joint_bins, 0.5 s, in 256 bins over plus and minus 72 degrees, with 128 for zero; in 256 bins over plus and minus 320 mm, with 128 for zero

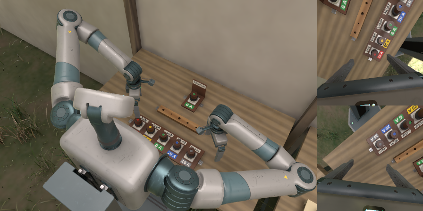R joints 66 49 -70 139 80 -102 131, 411 -218 179, 0 0 -100, 71 71 0, 128. L joints 111 44 -127 139 83 -65 -145, 412 214 179, 0 0 -100, -83 -56 0, 128. Torso joints 823. Base. Camera -150 -356 1292, 45 35 -82, 56 -83 -4

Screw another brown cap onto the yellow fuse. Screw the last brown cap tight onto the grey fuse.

done
